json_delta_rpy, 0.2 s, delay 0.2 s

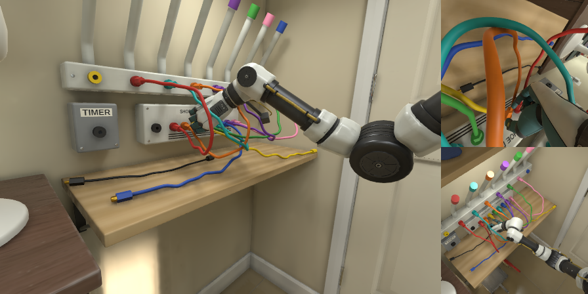R 656 -433 911, 79 -54 -28, 32 76 -56, 13, tips 15 25 124, 16 63 125, 6 44 74, -10 40 66, -22 39 59. Base. Camera 342 155 979, 37 -91 -20, -92 -38 3

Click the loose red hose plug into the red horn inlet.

{"arm": {"grip": 0.18, "index": {"index_x": -0.4, "index_y": 1.6, "index_z": 0.6}}}
